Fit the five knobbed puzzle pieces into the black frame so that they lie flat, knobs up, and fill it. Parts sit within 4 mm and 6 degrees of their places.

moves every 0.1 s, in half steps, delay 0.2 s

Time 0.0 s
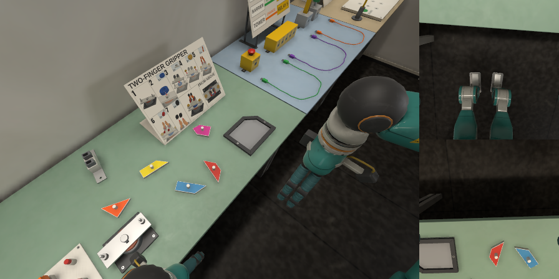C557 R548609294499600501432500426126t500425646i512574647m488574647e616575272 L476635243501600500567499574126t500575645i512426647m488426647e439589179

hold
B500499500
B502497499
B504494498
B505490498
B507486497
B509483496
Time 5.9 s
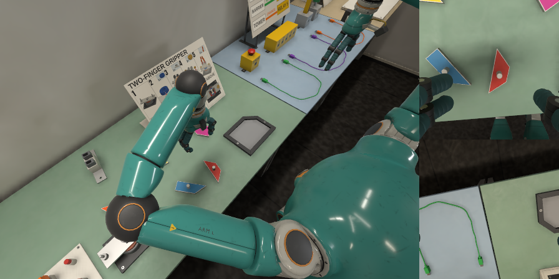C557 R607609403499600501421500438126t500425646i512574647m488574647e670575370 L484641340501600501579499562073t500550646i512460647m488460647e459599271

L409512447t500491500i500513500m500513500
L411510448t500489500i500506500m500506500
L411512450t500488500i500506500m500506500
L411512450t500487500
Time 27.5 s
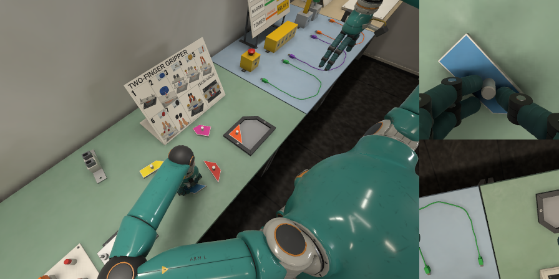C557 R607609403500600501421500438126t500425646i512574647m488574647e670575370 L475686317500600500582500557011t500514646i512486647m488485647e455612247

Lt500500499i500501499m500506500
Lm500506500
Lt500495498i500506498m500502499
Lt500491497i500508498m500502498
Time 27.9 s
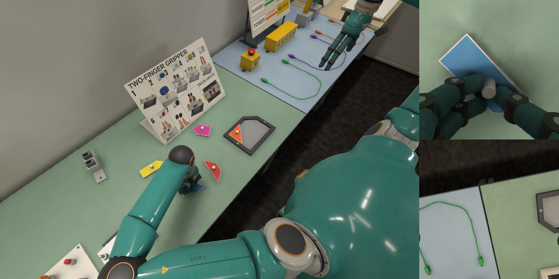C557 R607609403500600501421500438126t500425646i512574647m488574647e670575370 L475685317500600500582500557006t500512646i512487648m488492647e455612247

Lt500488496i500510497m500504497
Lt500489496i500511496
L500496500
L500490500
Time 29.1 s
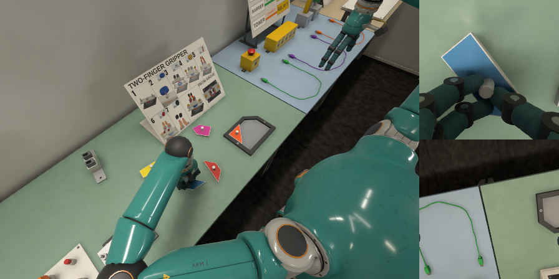C557 R607609403500600501421500438126t500425646i512574647m488574647e670575370 L475673317500600500582500557000t500509645i512487648m488497644e456609245

hold
hold
L509496508500508500500t500494497m500499500
L522492519500518500500t500495498i500511496
L543490536500534500500i500510496m500498501e494492548
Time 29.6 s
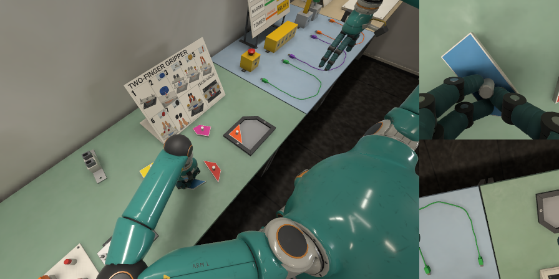C557 R607609403500600501421500438126t500425646i512574647m488574647e670575370 L475672317500600500582500557000t500509645i512487648m488497644e456608245

L561490551500548500500t500495498
L572492560500556500500t500496499m500498501
L577498564501558498500
L578500567503560499500i500509497
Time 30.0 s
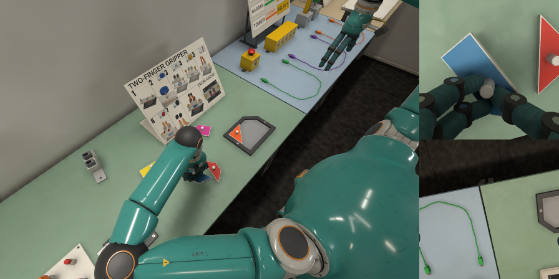C557 R607609403500600501421500438126t500425646i512574647m488574647e670575370 L484670324500600500593500536001t500510646i512487648m488496645e455607255

L579500565503560499500e517502601
L580500566503560499500e524498600
L580500566502560501500
L579500565502562501500
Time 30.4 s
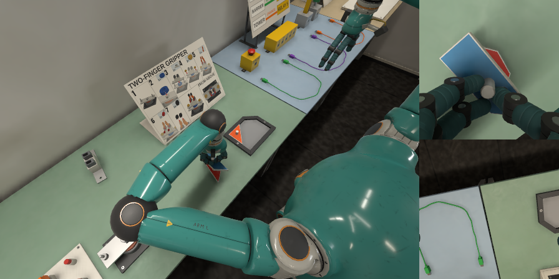C557 R607609403500600501421500438126t500425646i512574647m488574647e670575370 L500670338501600501600500492002t500510646i512487648m488495645e457609277

L579500565503562499500
L579498565503560499500
L579500565502560501500
L579502565502560501500
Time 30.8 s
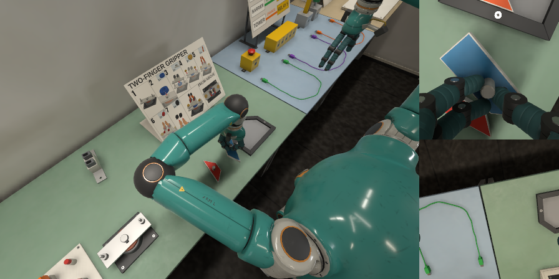C557 R607609403500600501421500438126t500425646i512574647m488574647e670575370 L518670352501600502585500448002t500510646i512487648m488495645e465610298

L579502565502560501500e562506573
L579504563503560499500e570502570
L576508561504560502500
L567516556504554502500
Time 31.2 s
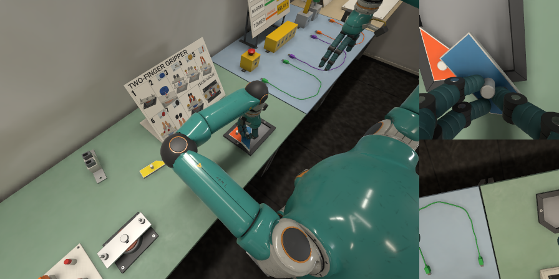C557 R607609403500600501421500438126t500425646i512574647m488574647e670575370 L535670366501600502554501416002t500510646i512487648m488495645e478612316

L554526546502546501500
L536534529503534499500
L520536515503520499500
L508528506
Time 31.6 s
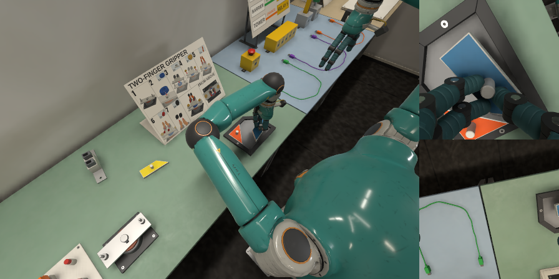C557 R607609403500600501421500438126t500425646i512574647m488574647e670575370 L549673378502600503517502401002t500510646i512487648m488495645e492615328

L502518501500502500500
hold
hold
hold
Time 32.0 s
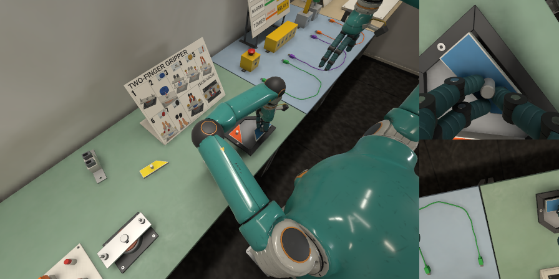C557 R607609403500600501421500438126t500425646i512574647m488574647e670575370 L552679380502600503508503400002t500510646i512487648m488495645e494619330

L499504502
L499508502499500502500
L500512500
L500512500
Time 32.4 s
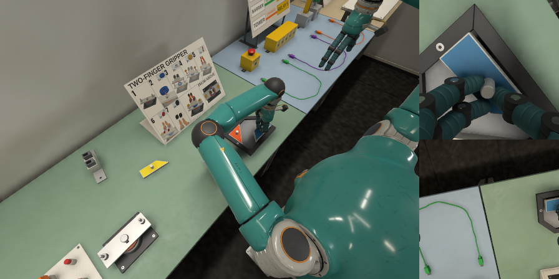C557 R607609403500600501421500438126t500425646i512574647m488574647e670575370 L552680380502600503508503400002t500510646i512487648m488495645e494619330

L500512500
L500510500
L503508499
L507508499
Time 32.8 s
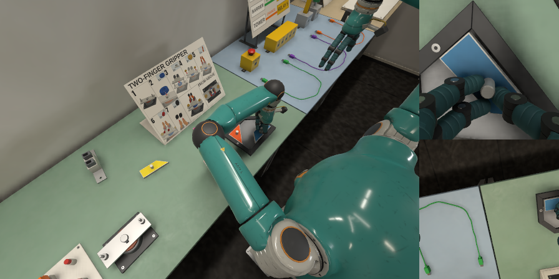C557 R607609403500600501421500438126t500425646i512574647m488574647e670575370 L552683381501600503508503400002t500510646i512487648m488495645e494620330

L504508500
L500508500
hold
hold
